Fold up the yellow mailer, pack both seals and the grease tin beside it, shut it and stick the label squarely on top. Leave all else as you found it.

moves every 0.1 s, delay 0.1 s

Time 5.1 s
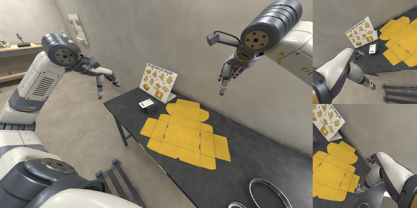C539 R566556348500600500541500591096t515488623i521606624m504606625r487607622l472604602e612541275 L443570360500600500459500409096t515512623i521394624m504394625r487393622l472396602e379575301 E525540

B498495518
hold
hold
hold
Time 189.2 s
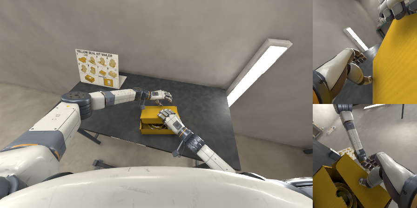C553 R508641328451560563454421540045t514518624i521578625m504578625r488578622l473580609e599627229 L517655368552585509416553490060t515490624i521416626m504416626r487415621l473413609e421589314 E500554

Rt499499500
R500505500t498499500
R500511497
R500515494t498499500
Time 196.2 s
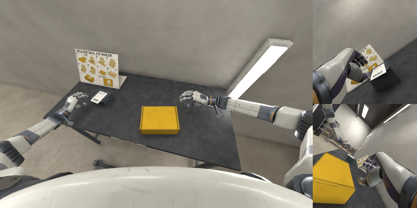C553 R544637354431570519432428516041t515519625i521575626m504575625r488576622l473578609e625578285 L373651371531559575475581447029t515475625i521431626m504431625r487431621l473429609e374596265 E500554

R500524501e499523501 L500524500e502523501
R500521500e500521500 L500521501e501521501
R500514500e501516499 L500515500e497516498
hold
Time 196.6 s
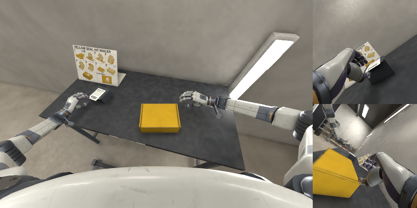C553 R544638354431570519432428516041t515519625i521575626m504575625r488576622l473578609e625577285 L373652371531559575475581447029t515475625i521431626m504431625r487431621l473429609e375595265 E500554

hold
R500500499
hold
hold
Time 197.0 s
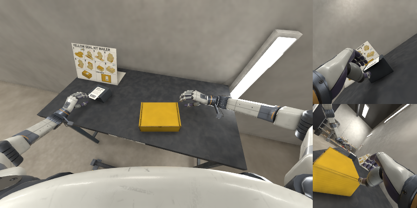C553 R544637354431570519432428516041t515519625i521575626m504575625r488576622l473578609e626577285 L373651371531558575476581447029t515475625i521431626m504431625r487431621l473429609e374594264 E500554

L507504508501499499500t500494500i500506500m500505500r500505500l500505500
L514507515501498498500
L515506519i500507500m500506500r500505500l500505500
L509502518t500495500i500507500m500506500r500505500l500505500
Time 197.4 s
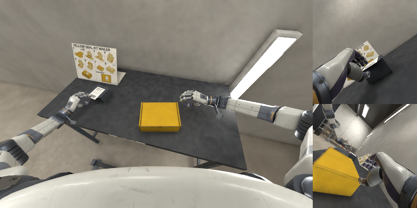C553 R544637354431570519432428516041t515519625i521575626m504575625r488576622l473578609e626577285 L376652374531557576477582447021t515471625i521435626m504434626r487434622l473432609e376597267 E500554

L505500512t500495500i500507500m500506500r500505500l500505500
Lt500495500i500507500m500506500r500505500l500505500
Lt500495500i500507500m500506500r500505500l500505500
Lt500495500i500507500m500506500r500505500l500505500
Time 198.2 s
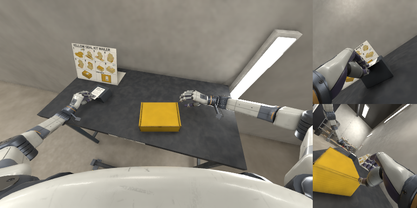C553 R544637354431570519432428516041t515519625i521575626m504575625r488576622l473578609e626577285 L378652379531557576478582447003t515463625i521446627m504445626r487447622l473445609e379598270 E500554

Lt501490496r500502499
Lt501489496i499509497r501503498
Lt501489496r501504498
Li499511496r501503499
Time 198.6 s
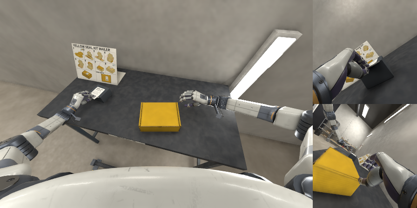C553 R544637354431570519432428516041t515519625i521575626m504575625r488576622l473578609e625577285 L378652379531557576478582448000t515461624i521447627m504446625r487449622l473451609e378598270 E500554

Lt501488496m501503499
L500503500t501487496i499511496
L500498501
L501493502
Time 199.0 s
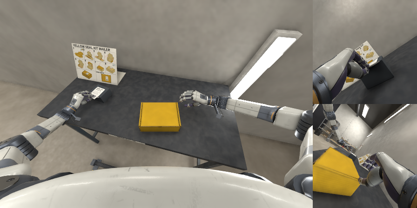C553 R544637354431570519432428516041t515519625i521575626m504575625r488576622l473578609e625577285 L378651379531557576478582448000t515460624i522447626m504447625r487449622l473451609e378598270 E500554

L502487504i498512496m500504499r501504498
L503483506
L503478508
L504476510i499509497m500502499r499500500
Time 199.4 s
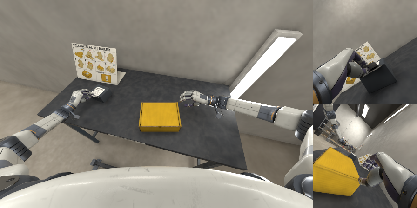C553 R544637354431570519432428516041t515519625i521575626m504575625r488576622l473578609e626577285 L379647381531557576478582447000t515460624i521450626m505448625r488452621l473451609e376595268 E500554

L504474511
L503472509t502487495
L501468505
L501468501
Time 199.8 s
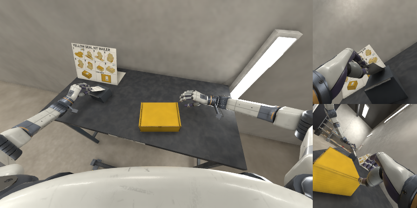C553 R544637354431570519432428516041t515519625i521575626m504575625r488576622l473578609e626577285 L380634385531557576478582447000t515459624i520450626m504447625r487452621l473451609e371588266 E500554

L500479499
hold
hold
hold
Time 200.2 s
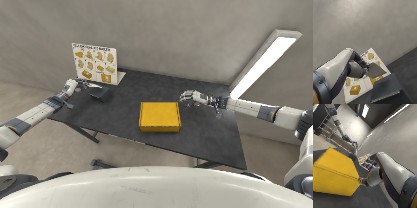C553 R544637354431570519432428516041t515519625i521575626m504575625r488576622l473578609e626577285 L380627385531557576478582447000t515459624i520449626m504447626r487452621l473451609e369585265 E500554

L511494489501498499500
L525488477501497499500
L539490474500496500500e489491470
L547495479500496500500e496502476
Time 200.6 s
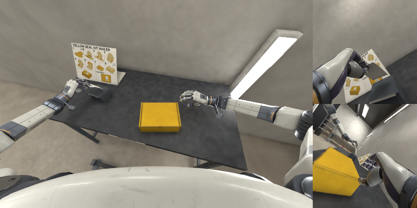C553 R544637354431570519432428516041t515519625i521575626m504575625r488576622l473578609e626577285 L387624379529557577480582447000t515459624i520449626m504447626r487452621l473451609e366583256 E500554

L552500483500496500500t503488496m500504498r501501500e503517478
L551501485500495500500e509530477
L546500486500495500500
L541500486500496501500
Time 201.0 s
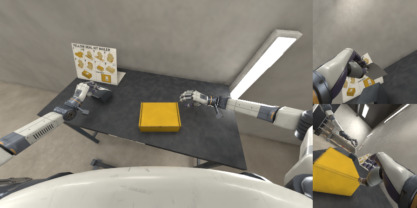C553 R544637354431570519432428516041t515519625i521575626m504575625r488576622l473578609e626576285 L408623372523557579484582445000t515459624i520449626m504447625r488452621l473451609e370594246 E500554

L536499487500497501500e536554475
L529498489500497500500e527536484
L525499492
L524501493500498501500
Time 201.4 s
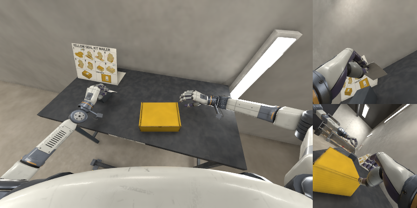C553 R544637354431570519432428516041t515519625i521575626m504575625r488576622l473578609e626577285 L423623367520557580487582444000t515459624i520449626m504447625r488453621l473451609e379608240 E500554

L524500493500497501500
L533500489500496500500
L544500484500496500500
L551500482500496500500
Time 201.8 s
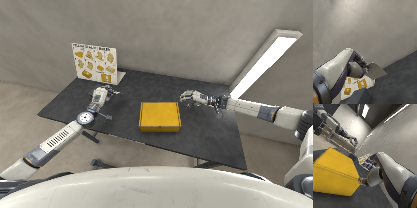C553 R544637354431570519432428516041t515519625i521575626m504575625r488576622l473578609e626577285 L433623364516557580488582444000t515459624i520449626m504447625r488453621l473451609e378606243 E500554

L552499483500495500500
L551500483500495500500e531531506
L551500483500495500500e537533504
L552499483500496500500e542532503
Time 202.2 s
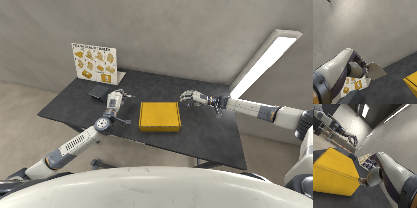C553 R544637354431570519432428516041t515519625i521575626m504575625r488576622l473578609e626576285 L457623356510557581493582443000t515459624i520449626m504447625r488453621l473451609e391619247 E500554

L552498483500496500500e545531503
L552499482500495500500
L551500483500495500500
L550500484500496500500
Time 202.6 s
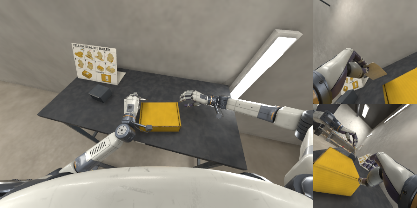C553 R544637354431570519432428516041t515519625i521575626m504575625r488576622l473578609e626576285 L476622349505557582496582443000t515459624i520449626m504447625r488453621l473451609e406629248 E500554

L549500485500496500500
L546502488500497500500
L541503492500498500500
L537504496
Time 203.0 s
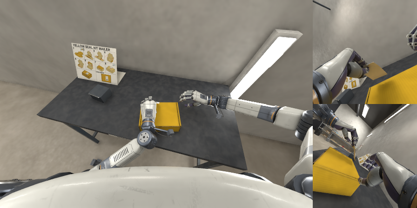C553 R544637354431570519432428516041t515519625i521575626m504575625r488576622l473578609e626576285 L499623343499557582500582443000t515459624i520449626m504447625r488453621l473451609e432637247 E500554

L533505499
L521503500
hold
hold
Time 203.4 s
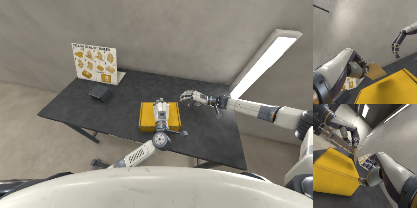C553 R544637354431570519432428516041t515519625i521575626m504575625r488576622l473578609e626576285 L510624342499557582500582443000t515459624i520449626m504447625r488453621l473451609e440638248 E500554

L499501500
hold
R500500499499500499500 L501506501500497499500
R499500498498501499500 L502511501500493498500
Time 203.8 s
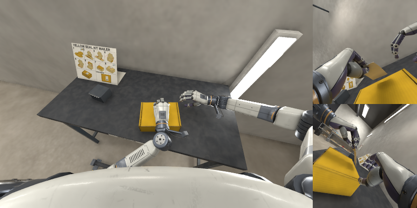C553 R544637354431570519432428516041t515519625i521575626m504575625r488576622l473578609e626576285 L510625342499557582501582443000t515459624i520449626m504447625r488453621l473451609e441638248 E500554

L502511500500494498500
L501510499500497499500t504488496i500508497
L499510496499499500500
L499510491498500500500
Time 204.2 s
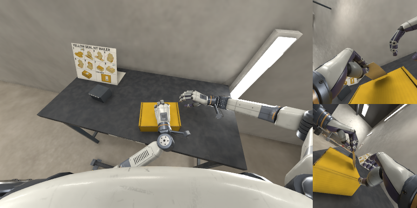C553 R543637353431571518432429518041t515519625i521575626m504575625r488576622l473578609e626576285 L511629342495557582506582443000t515459624i521449626m504447625r488453621l473451609e443638247 E500554

L500512487496500500500
R498500499 L500514486495500500500
R483500499500499500500 L500516486495500500500
R465501500500498500500 L500518488496500500500
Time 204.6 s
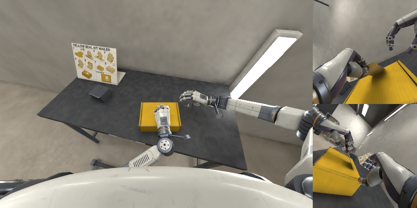C553 R543637353431571518432429518041t515519625i521575626m504575625r488576622l473578609e626576285 L511634338495561579506579439000t516459624i521449626m504447625r488453621l473451609e443639243 E500554

R454501501500498500500 L500519490497500500500e496499494
R453501501500498499500 L499518492497500500500e496499496
R454501500500498500500 L499512496
R455502499500498500500 L500505498
